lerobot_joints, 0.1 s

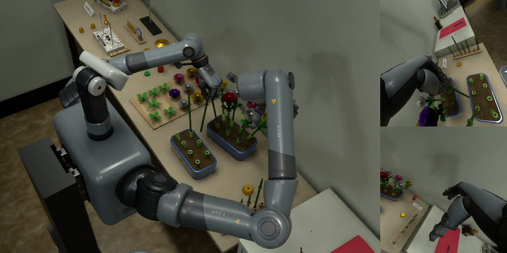R joints 68 73 -24 110 -103 100 -135, 500 -175 1366, 0 0 -100, 100 0 0, 96, tips 17 -13 122, 29 106 124, 6 107 125, -18 107 121. L joints 32 52 -22 103 85 -81 -32, 564 205 1088, -7 1 -100, -34 94 3, 0, tips 17 -38 124, 24 -51 124, 6 -51 125, -14 -43 56. Torso joints 801. Base. Camera -193 -765 2333, 37 54 -76, 83 -56 1
{"right_j1.pos": 67.8, "right_j2.pos": 73.5, "right_j3.pos": -24.4, "right_j4.pos": 110.1, "right_j5.pos": -103.2, "right_j6.pos": 100.3, "right_j7.pos": -134.8, "right_grip.pos": 100, "right_thumb_x.pos": 16.8, "right_thumb_y.pos": -12.7, "right_thumb_z.pos": 121.9, "right_index_x.pos": 29.1, "right_index_y.pos": 105.9, "right_index_z.pos": 123.5, "right_middle_x.pos": 5.6, "right_middle_y.pos": 107.0, "right_middle_z.pos": 124.6, "right_ring_x.pos": -18.0, "right_ring_y.pos": 106.8, "right_ring_z.pos": 121.1, "left_j1.pos": 32.1, "left_j2.pos": 52.4, "left_j3.pos": -21.6, "left_j4.pos": 102.8, "left_j5.pos": 85.3, "left_j6.pos": -80.7, "left_j7.pos": -32.2, "left_grip.pos": 0, "left_thumb_x.pos": 17.2, "left_thumb_y.pos": -38.1, "left_thumb_z.pos": 123.6, "left_index_x.pos": 23.8, "left_index_y.pos": -51.1, "left_index_z.pos": 124.4, "left_middle_x.pos": 5.6, "left_middle_y.pos": -51.5, "left_middle_z.pos": 124.9, "left_ring_x.pos": -13.6, "left_ring_y.pos": -43.3, "left_ring_z.pos": 56.0, "t1.pos": 801.5, "forward.pos": 0.0, "left.pos": 0.0, "turn_left.pos": 0.0}

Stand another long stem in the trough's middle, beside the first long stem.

{"right_j1.pos": 67.6, "right_j2.pos": 73.6, "right_j3.pos": -24.4, "right_j4.pos": 110.3, "right_j5.pos": -103.1, "right_j6.pos": 100.2, "right_j7.pos": -134.7, "right_grip.pos": 100, "right_thumb_x.pos": 16.8, "right_thumb_y.pos": -12.7, "right_thumb_z.pos": 121.9, "right_index_x.pos": 29.1, "right_index_y.pos": 105.9, "right_index_z.pos": 123.5, "right_middle_x.pos": 5.6, "right_middle_y.pos": 107.0, "right_middle_z.pos": 124.6, "right_ring_x.pos": -18.0, "right_ring_y.pos": 106.8, "right_ring_z.pos": 121.1, "left_j1.pos": 29.6, "left_j2.pos": 53.5, "left_j3.pos": -21.3, "left_j4.pos": 106.3, "left_j5.pos": 85.6, "left_j6.pos": -78.6, "left_j7.pos": -31.2, "left_grip.pos": 0, "left_thumb_x.pos": 18.0, "left_thumb_y.pos": -46.5, "left_thumb_z.pos": 121.0, "left_index_x.pos": 24.0, "left_index_y.pos": -46.5, "left_index_z.pos": 122.7, "left_middle_x.pos": 5.6, "left_middle_y.pos": -47.4, "left_middle_z.pos": 123.0, "left_ring_x.pos": -13.4, "left_ring_y.pos": -43.4, "left_ring_z.pos": 56.0, "t1.pos": 802.3, "forward.pos": 0.0, "left.pos": 0.0, "turn_left.pos": 0.0}
